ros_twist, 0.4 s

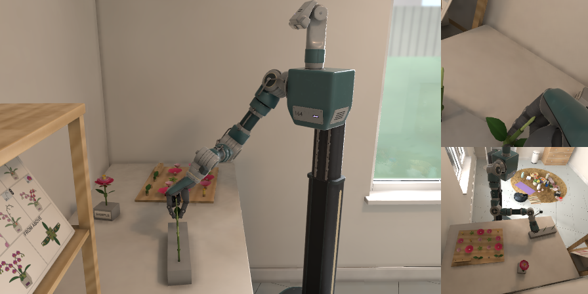R 594 -176 103, 16 15 -98, 80 -60 4, 0, tips 15 36 124, 16 58 125, 7 45 62, -10 43 56, -22 42 51. Base. Camera 1376 856 727, -67 -69 -28, -72 69 0

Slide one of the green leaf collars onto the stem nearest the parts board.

twist: {linear: {x: 0.000, y: 0.000, z: 0.000}, angular: {x: 0.00, y: 0.00, z: 0.00}}
gripper: {position: 0.003}
thumb: {thumb_x: -0.003, thumb_y: -0.028, thumb_z: 0.007}
index: {index_x: -0.004, index_y: 0.029, index_z: 0.008}
middle: {middle_x: 0.000, middle_y: 0.000, middle_z: 0.000}
ring: {ring_x: 0.000, ring_y: 0.000, ring_z: 0.000}
little: {little_x: 0.000, little_y: 0.000, little_z: 0.000}
cmd_vel: {linear: {x: 0.000, y: 0.000}, angular: {z: 0.000}}
